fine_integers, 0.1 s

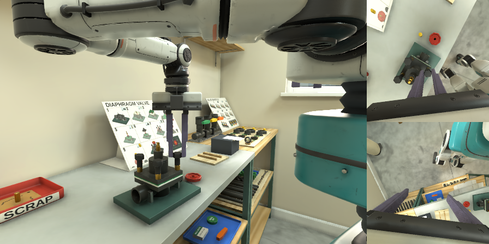R 322 -280 1150, 0 0 -100, 0 100 0, 128. L 404 199 954, 0 0 -100, -51 -86 0, 24. Base. Camera -71 461 1113, 85 -51 -13, -51 -86 0
32199,-27960,114950,2,-31409,-24,12800,40392,19891,95433,-30288,8267,10,2441,0,0,0

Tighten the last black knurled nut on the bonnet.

32198,-27958,114955,1,-31411,-21,12800,40375,19871,95447,-29981,9319,9,3941,12,-3,-2
